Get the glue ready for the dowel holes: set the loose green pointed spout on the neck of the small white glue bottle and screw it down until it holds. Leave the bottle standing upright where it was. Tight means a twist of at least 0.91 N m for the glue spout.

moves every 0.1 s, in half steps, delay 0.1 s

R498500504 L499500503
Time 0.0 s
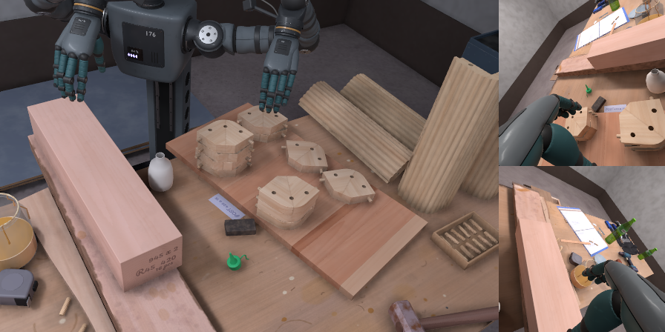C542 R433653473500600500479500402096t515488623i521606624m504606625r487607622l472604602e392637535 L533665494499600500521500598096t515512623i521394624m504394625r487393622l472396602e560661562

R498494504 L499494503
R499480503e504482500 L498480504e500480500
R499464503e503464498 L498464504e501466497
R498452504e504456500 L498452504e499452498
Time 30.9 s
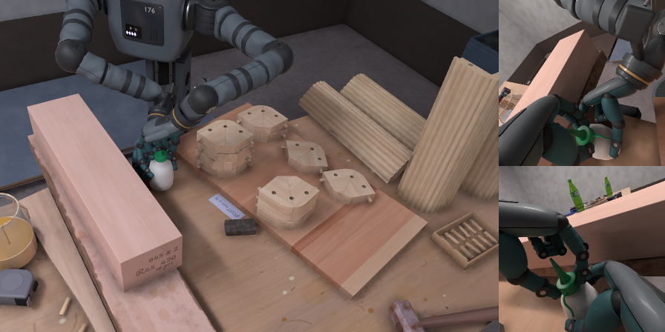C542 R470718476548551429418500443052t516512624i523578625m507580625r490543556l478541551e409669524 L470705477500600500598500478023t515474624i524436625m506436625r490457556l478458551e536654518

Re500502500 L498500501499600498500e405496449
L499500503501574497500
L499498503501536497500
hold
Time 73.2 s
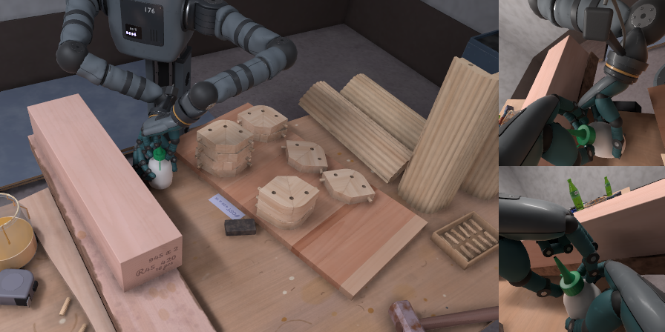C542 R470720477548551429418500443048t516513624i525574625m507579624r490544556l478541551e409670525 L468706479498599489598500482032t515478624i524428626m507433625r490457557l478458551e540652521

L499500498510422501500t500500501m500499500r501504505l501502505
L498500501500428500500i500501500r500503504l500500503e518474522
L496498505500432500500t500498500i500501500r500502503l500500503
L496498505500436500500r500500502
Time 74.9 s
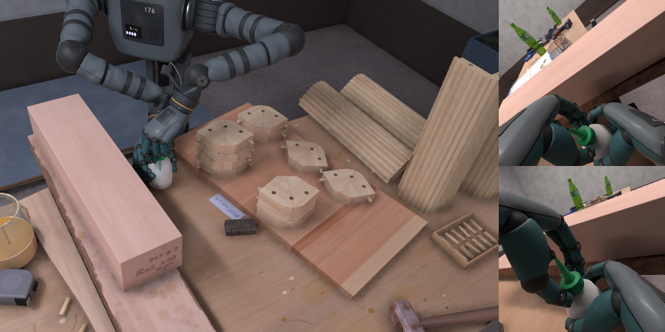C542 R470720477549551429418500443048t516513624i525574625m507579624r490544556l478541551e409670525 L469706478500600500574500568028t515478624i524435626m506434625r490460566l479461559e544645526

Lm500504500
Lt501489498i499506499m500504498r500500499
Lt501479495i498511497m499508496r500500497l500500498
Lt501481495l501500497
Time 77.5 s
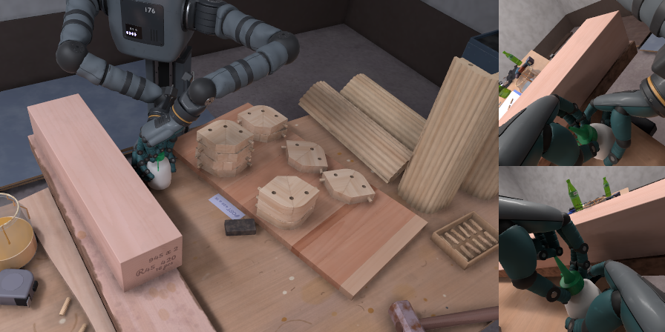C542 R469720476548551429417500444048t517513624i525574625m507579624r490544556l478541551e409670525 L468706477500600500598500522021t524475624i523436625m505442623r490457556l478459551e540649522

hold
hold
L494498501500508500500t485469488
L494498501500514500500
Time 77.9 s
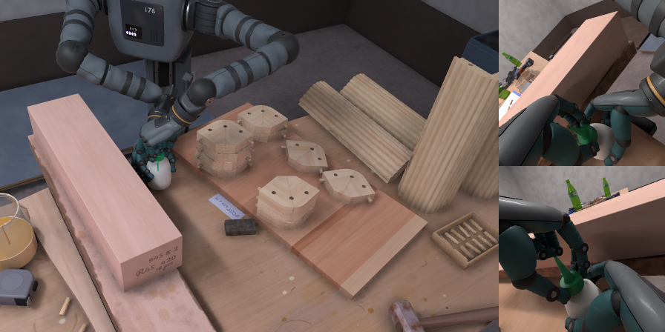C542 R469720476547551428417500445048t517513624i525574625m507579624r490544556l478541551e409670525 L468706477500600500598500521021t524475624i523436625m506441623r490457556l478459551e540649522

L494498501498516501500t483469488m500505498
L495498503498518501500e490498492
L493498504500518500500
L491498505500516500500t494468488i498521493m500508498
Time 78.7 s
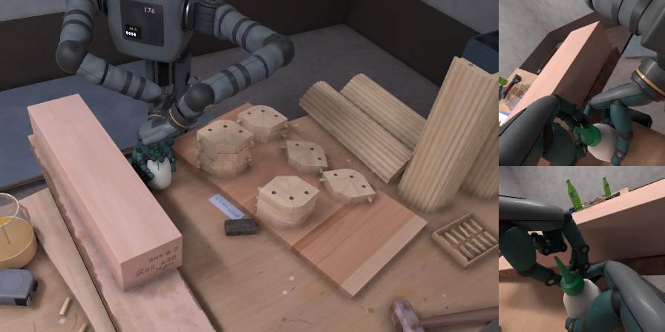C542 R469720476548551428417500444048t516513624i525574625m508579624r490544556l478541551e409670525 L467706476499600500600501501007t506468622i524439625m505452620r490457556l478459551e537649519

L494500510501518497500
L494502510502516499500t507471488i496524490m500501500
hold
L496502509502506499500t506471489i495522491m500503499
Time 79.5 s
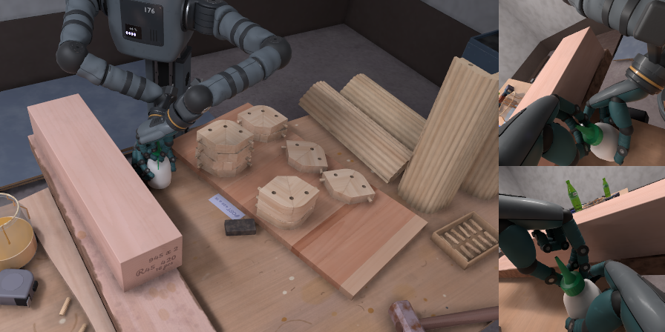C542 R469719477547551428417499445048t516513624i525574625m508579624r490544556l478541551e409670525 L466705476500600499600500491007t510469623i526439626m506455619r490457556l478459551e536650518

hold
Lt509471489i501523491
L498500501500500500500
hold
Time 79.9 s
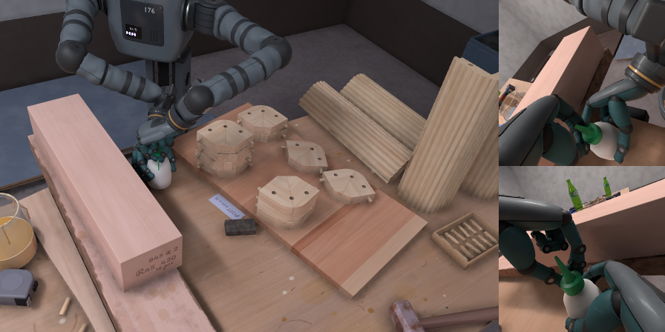C542 R469720477548551429417500444048t516513624i525574625m507579624r490544556l478541551e409670525 L467706476499600498600501491005t511468623i517441625m506455619r490457556l478459551e536650518

hold
Lm500502498
Li503521491m499502498
Lt503485495i503512495m499501499
L498500508t498500500i498501500m499500501
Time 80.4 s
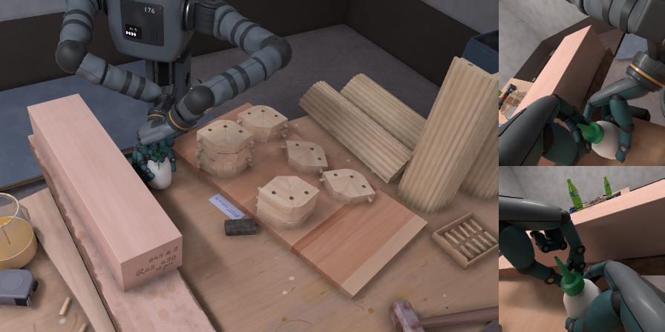C542 R469719477548551429417500444048t516513624i525574625m508579624r490544556l478541551e409669525 L467705475499600498600501492005t516468624i526441626m505455618r490457556l478459551e536650518

Lt495500499i491499499m500498501
Lt498501500i495499500m501497501
Lt500500499i498498499m501497500
L498500504t501501500i499497500m501496501
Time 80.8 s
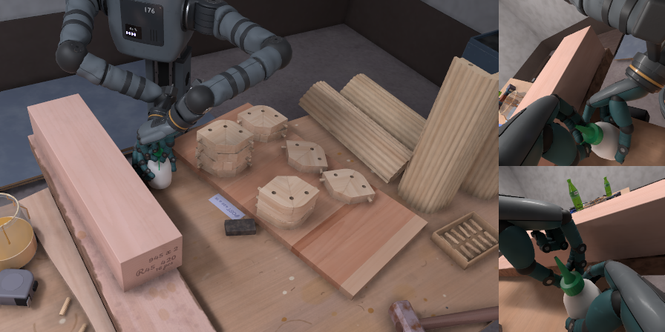C542 R469720477548551429417500444048t516513624i525574625m507579624r490544556l478541551e409670525 L467706476499600498600501492010t511471624i518439626m505454619r490457556l478459551e536650518

Lt503506500i501492500m501487503r500501502l500501503
Lt504513500i502487500m501482504r500502506
Lt505515500i504489500m501478504r500502504l501503504
Lt503508500m500484503r500503504l501501504
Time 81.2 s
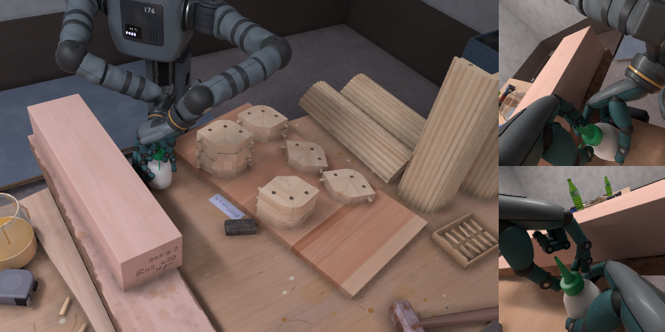C542 R469720477548552429418500443048t516513624i525574625m507579624r490544556l478541551e409669525 L467706476499600499600501491032t514480624i519428626m506439623r490458560l478460554e536650518

Lt501500501m500490502r500502504l500501504
Lt500496501i502500500
L499500503497500499500i502500500l500500502
L499500505494498497500m500499500r500500502
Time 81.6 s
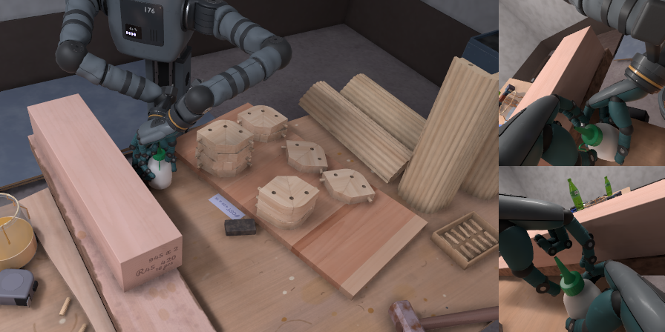C542 R469720476548552429418500443048t516513624i525574625m507579624r490544556l478541551e409669525 L467706476499600499600501491043t516483625i523425626m506425625r490461564l478461558e536650518

L500500504490496499500r500499501l501500501
L504500500488494500500r500499501
L505498497486490499500r500499501
L504498495486490499500
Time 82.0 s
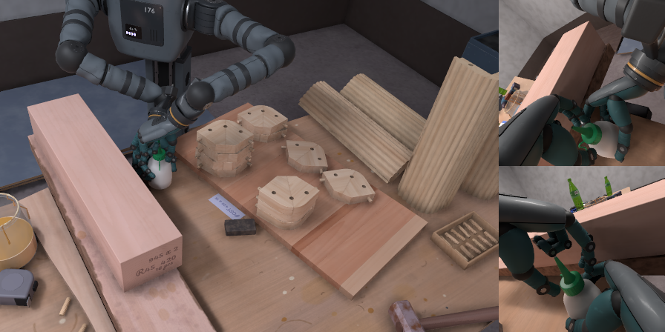C542 R469720476548552429418500443048t516513624i525574625m507579624r490544556l478541551e409669525 L467706475500600491600499495042t516482625i524425626m506425625r490460565l479461559e538650520

L504498495487492501500
L506498494487492501500
L502498496489492502500
hold
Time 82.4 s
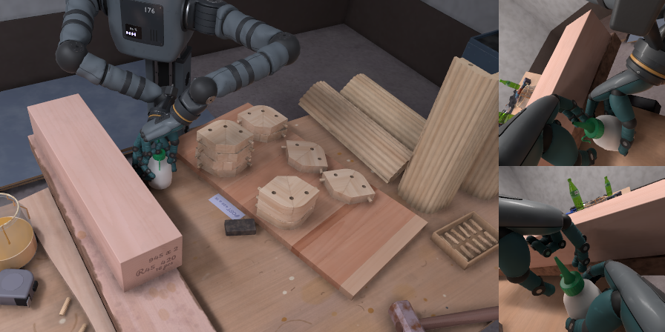C542 R469720476548552429418500443048t516513624i525574625m507579624r490544556l478541551e409669525 L469705473501598481600499502042t516482625i524425626m506425625r490460566l479461559e541650523

hold
Rt493532492 Lt508501500
Lt513501500
Lt513501500
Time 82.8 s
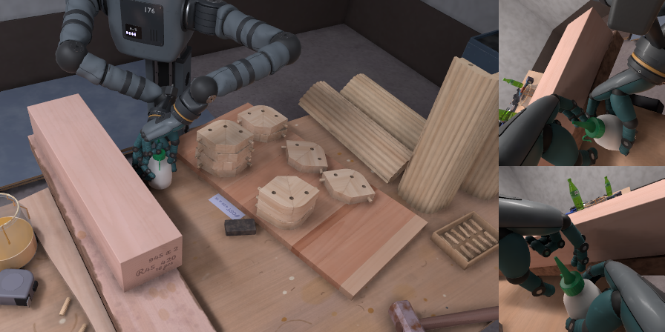C542 R469720476548552429418500443048t516513624i525574625m507579624r490544556l478541551e409669525 L469705473501598480600500503043t520483625i524425626m506425625r490460566l479461559e542650524

Lt511501499
Lt508501499
hold
hold
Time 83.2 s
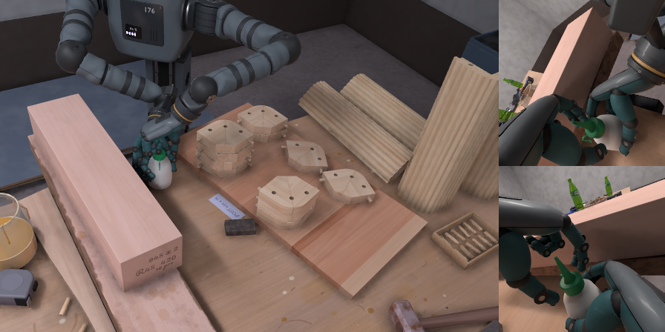C542 R469720476548552429418500443048t516513624i525574625m507579624r490544556l478541551e409669525 L469705473501598480600500503044t534484624i524425626m506425625r490460566l479461559e542650524

Lt501500500
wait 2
Lt508485499i497508500
hold
Lt508488498i498508500
Lt505493498
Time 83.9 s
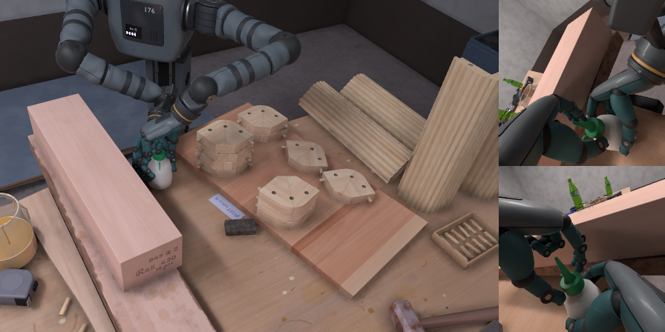C542 R469720476548552429418500443048t516513624i525574625m507579624r490544556l478541551e409669525 L469705473501598480600500503032t541475624i521431626m506425625r490460566l479461559e542650524

Lt501490497
Lt501489497
Rt494532492 Lt501488497
L496498505500500500500t501488496
Lt500488496
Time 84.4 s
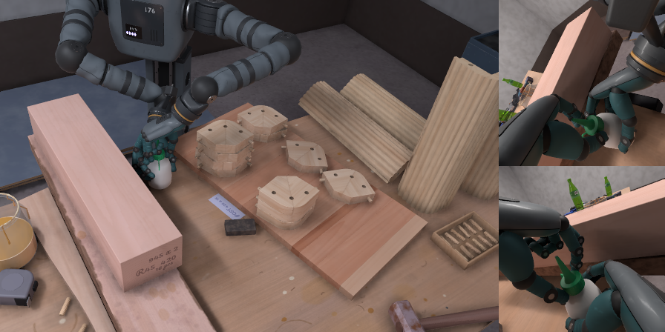C542 R469720477548551429418500443048t516513624i525574625m507579624r490544556l478541551e408669524 L469706473501598480600500503025t544470622i521434626m506425625r490460566l479461559e542650524

L495498503
Lt501489496
hold
Lt504496497
Lt504500498
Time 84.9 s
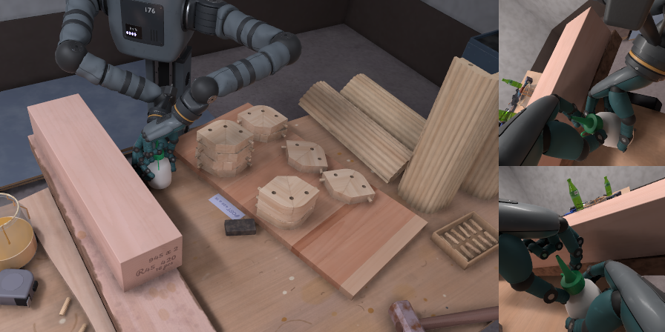C542 R469720477549551429418500443048t517514624i525574625m508579624r490544556l478541551e408669524 L469706473501598480600499503023t544467621i521434626m506425625r490460566l479461559e542650524

Lt504503498
Lt504503498
Lt504503498
Lt503501499
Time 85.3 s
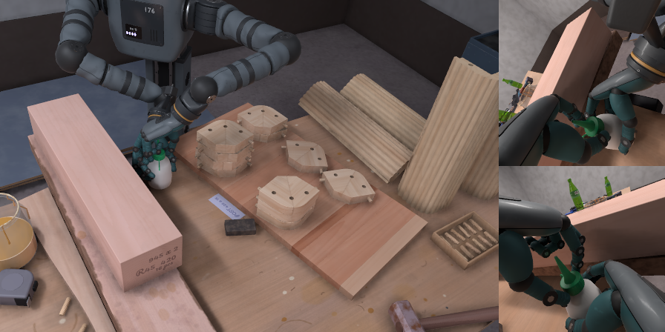C542 R469720476548552429418500443048t516513624i525574625m508579624r490544556l478541551e409669524 L469705473501598480600500503028t548473620i521434626m506425625r490460566l479461559e542650523

Lt507499499
Lt508500499
Lt507502499
Lt503503500
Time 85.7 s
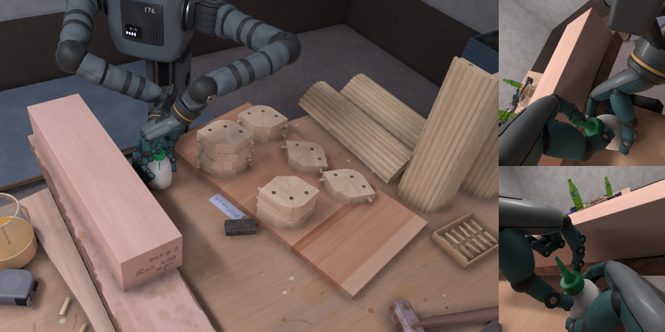C542 R469720476548552429418499443048t516513624i525574625m508579624r490544556l478541551e409669525 L469705473501598480600500503028t556473618i521434626m506425625r490460566l479461559e542650523

hold
Lt499502500
hold
Lt495492502
hold
Lt497493501
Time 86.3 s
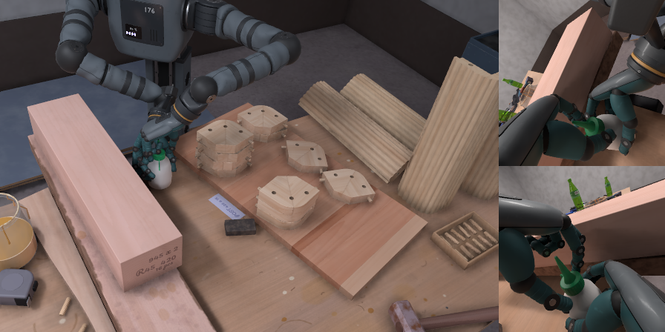C542 R469720476548552429418499443048t516513624i525574625m508579624r490544556l478541551e409669525 L469705473501598480600500503028t555473619i521434626m506425625r490460566l479461559e542650524

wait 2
Lt499498500
Lt501497499
Lt501495498
Rt495532493m498484496 Lt500494497
Lt500495497
Lt500495498
Lt501496498
hold
Lt488497503
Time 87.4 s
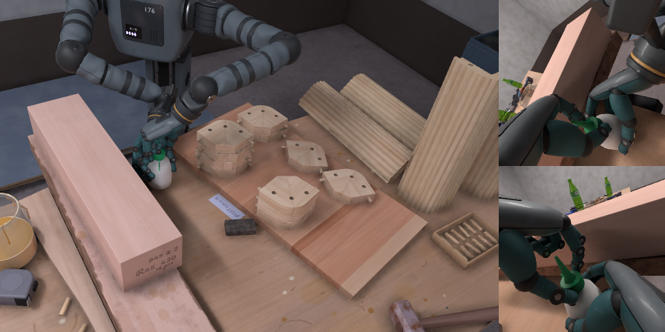C542 R469720476548552429418499443048t516513624i525574625m507579625r490544556l478541551e409669524 L469705473501598480600500503019t556464617i521434626m506425625r490460566l479461559e542650524

Lt479498505
hold
Lt485497502
Li500501499
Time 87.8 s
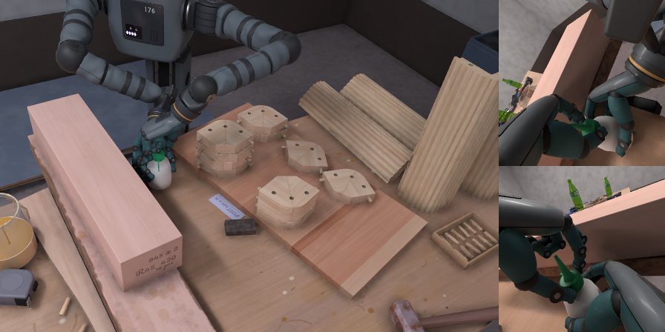C542 R469720476548551429417499444048t517514624i525575625m507579625r490544556l478541551e409669525 L469705474501598480600500503021t546465620i521433626m506425625r490460566l479461559e542650524

Li501502498
hold
Li502504498
Li501506499
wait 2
Rt492531492m499484495 Lt507496497i499502501
Li498504501
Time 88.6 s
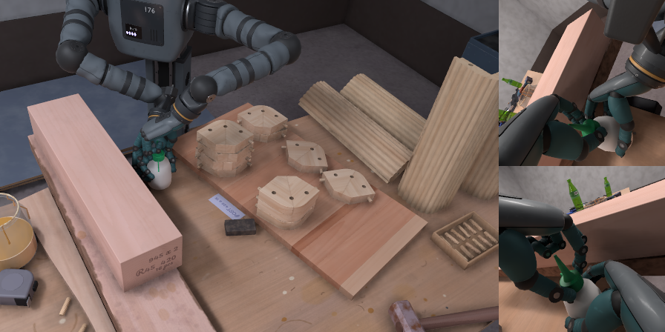C542 R469720476548551429417499444048t517514624i525575625m507579625r490544556l478541551e409669525 L469705474501598481600500503021t546465620i522433625m506425625r490460566l479461559e542650524

Lt507496497
Lt506496497i499502500
Lt506497496i501499499
Lt506497496i501498499
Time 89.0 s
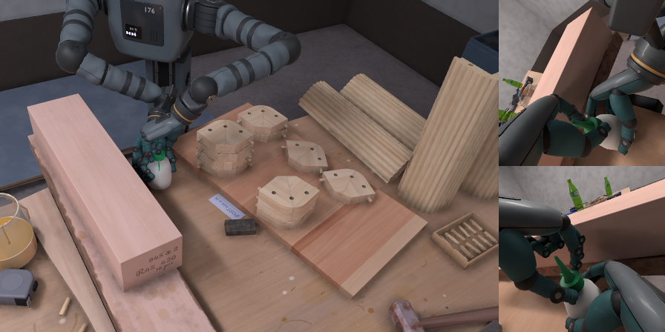C542 R469720476548551429417499444048t516514624i525574625m507579625r490544557l478541551e409670525 L469705473501598480600500503017t556463616i520437626m506425625r490460566l479461559e542650523

Lt505498497i501498500
Lt500499500
Lt498500501i500499500
Lt497500502
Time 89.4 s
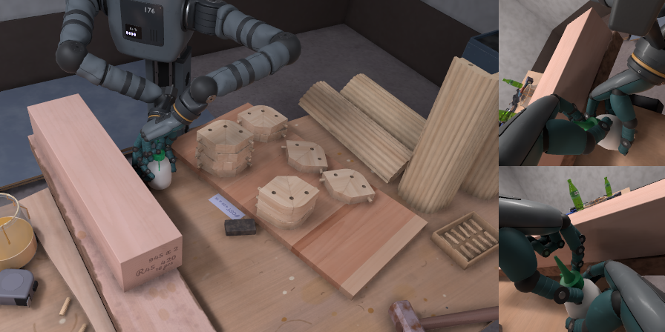C542 R469720476548551429417499444048t516514624i525574625m507579625r490544556l478541551e409670525 L469705473501598480600500503015t562460612i521434626m506425625r490460566l479461559e542650524

hold
hold
L496498500500512500500
L493498500500524500500
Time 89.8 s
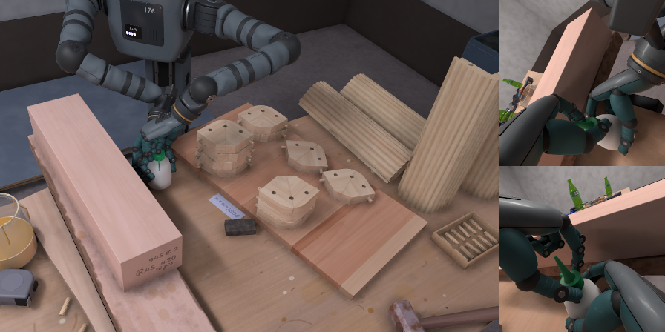C542 R469720476548551429417499444048t516514624i525574625m507579625r490544557l478541551e409670525 L469705473501598480600500502015t559460614i521434625m506425625r490460566l479461559e542650524

L490500499498528501500
L491500501498524501500
L494498501500514500500t499499500
Lt498498500
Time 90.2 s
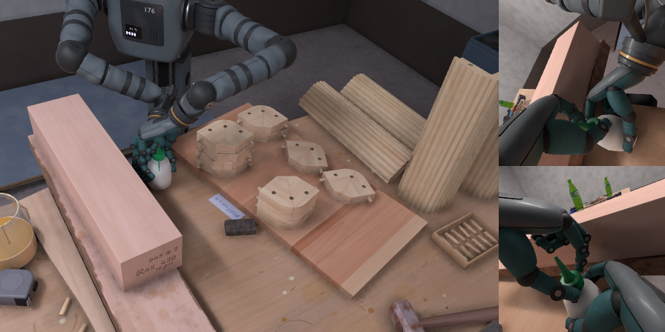C542 R469720476548551429417499444048t516514624i525574625m507579625r490544557l478541551e409670525 L467705473496598480599500483015t560460614i521434625m506425625r490460566l479461559e539651521

hold
Lt500498499
Lt497513504i500505500m498507500
Lt491518507m498507501
Lt485527509m498507501
Lt484522507m499508500
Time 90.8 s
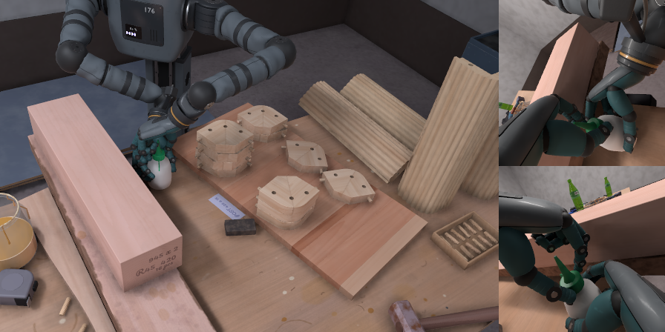C542 R469720476548551429418499443048t516514624i525574625m507579625r490544557l478541551e409670525 L467705473496598480599500483020t557469617i521438625m505430626r490460566l479461559e539651520

Lt497502501
Lt505489498m500504499
Lt508486497
Lt505491498
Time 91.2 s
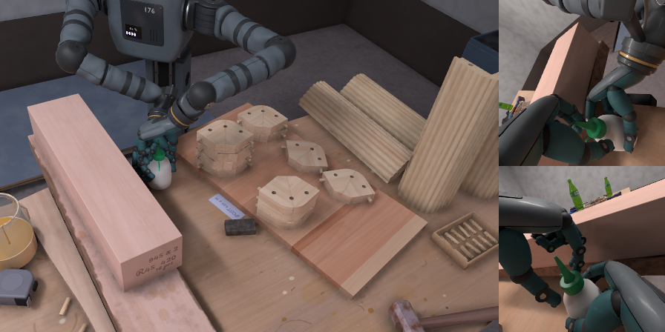C542 R469720476548551429418499443048t516514624i525574625m507579625r490544557l478541551e409670525 L467705473496598480599500483028t547481622i521439625m504437626r490460566l479461559e539651520

hold
Lt501497499
Lt501495498
Lt501494497
Lt501493497
Lt501494498i500503500m500503500
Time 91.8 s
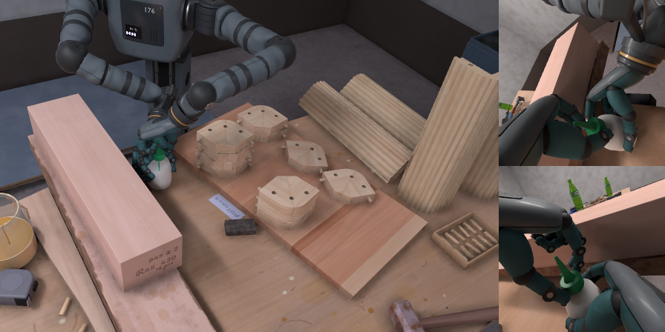C542 R469720476548551429418499443048t516514624i525574625m507579625r490544557l478541551e409670525 L467705473496598480598500483017t554470619i521439625m504438625r490460566l479461559e539651520

Lt501492499
hold
Lt501493499
Rt494531493 Lt501494499
hold
Lt501495499
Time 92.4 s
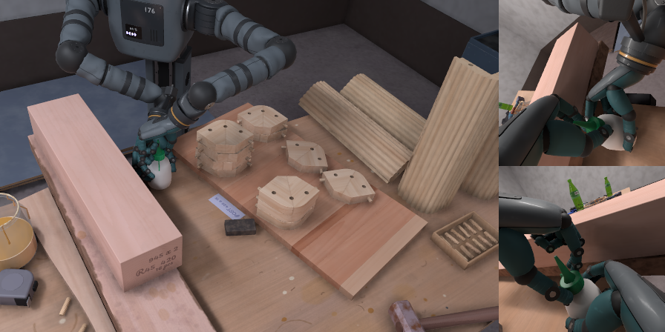C542 R469720476548551429418499443048t516514624i525574625m507579625r490544557l478541551e409670525 L467705473496598480598500483011t556467618i521442625m504441625r490460566l479461559e539651520

hold
Lt501495498
hold
Lt501496498
hold
Lt501496499
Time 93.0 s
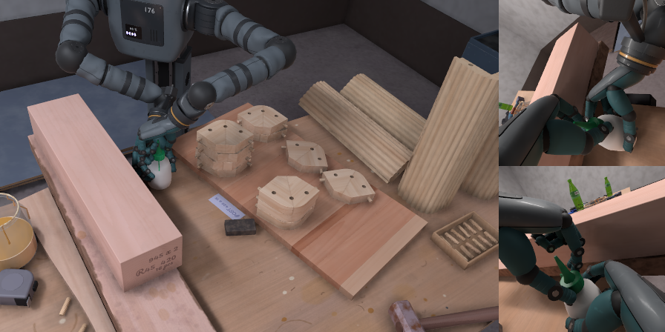C542 R469720476548551429418499443048t516514624i525574625m507579625r490544557l478541551e409670525 L467705473496598480598500483008t559464617i521442625m504441625r490460566l479461559e539651520

Lt488497504
Lt479496506
Lt480496505
hold
Li501502499
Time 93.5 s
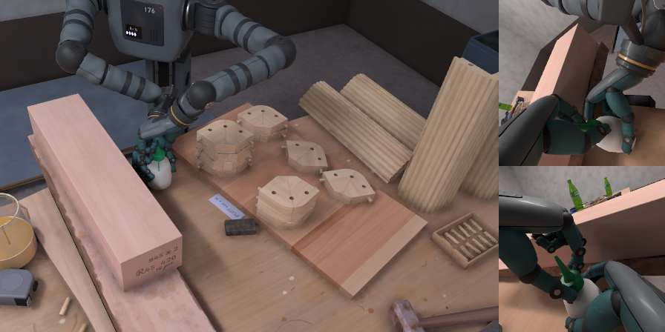C542 R469720476548551429417499444048t517514624i525575625m507579625r490544556l478541551e409670525 L467705474496598480598500483008t553464620i520441626m504441625r490460566l479461559e539651520

L498500497497502499500i502504499
Li502506499
L498500497i502507498
Li500508498
hold
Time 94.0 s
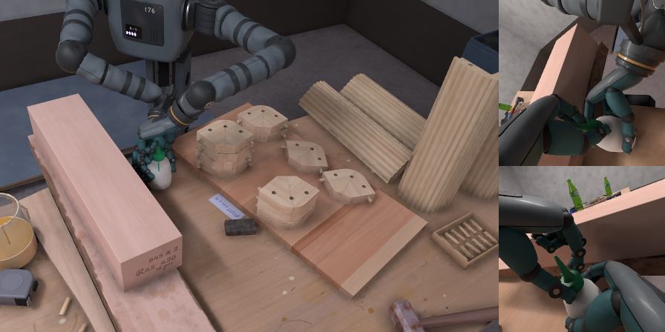C542 R469720476548551429417500444048t517514624i525575625m507579625r490544556l478541551e409670525 L467705473497598480598500482009t554465620i522441626m504441625r490460566l479461559e539651520

hold
L500502500500510500500
L499502503498518501500
L499500503497514499500
L499500503
